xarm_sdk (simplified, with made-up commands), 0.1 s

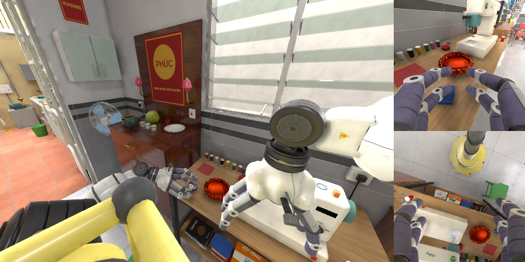R 449 129 1071, 0 0 -100, -56 83 0, 202, tips 30 -117 235, 29 116 235, -29 116 235, -29 -116 235. L 524 570 829, 70 -61 -37, -65 -76 0, 40, tips 29 33 235, 29 -33 235, -29 -33 235, -29 33 235. Camera 130 70 1500, 60 69 -41, 76 -65 0
right.set_servo_cartesian([448.9, 129.2, 1071.4, 180.0, 0.0, -145.9])
right.set_gripper_position(850)
right.move_thumb(29.5, -116.6, 234.6)
right.move_index(29.5, 116.4, 234.7)
right.move_middle(-29.5, 116.4, 234.7)
right.move_ring(-29.5, -116.4, 234.7)
left.set_servo_cartesian([524.2, 570.1, 829.0, -179.7, -68.0, -41.2])
left.set_gripper_position(168)
left.move_thumb(29.5, 32.8, 234.5)
left.move_index(29.5, -32.6, 234.6)
left.move_middle(-29.5, -32.7, 234.6)
left.move_ring(-29.5, 32.5, 234.7)

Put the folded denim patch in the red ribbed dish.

right.set_servo_cartesian([449.1, 129.5, 1071.3, 180.0, 0.0, -145.9])
left.set_servo_cartesian([534.9, 585.5, 839.8, -179.8, -68.1, -41.2])
left.set_gripper_position(184)
left.move_thumb(29.5, 33.9, 234.5)
left.move_index(29.5, -33.8, 234.5)
left.move_middle(-29.5, -33.9, 234.5)
left.move_ring(-29.5, 33.7, 234.7)
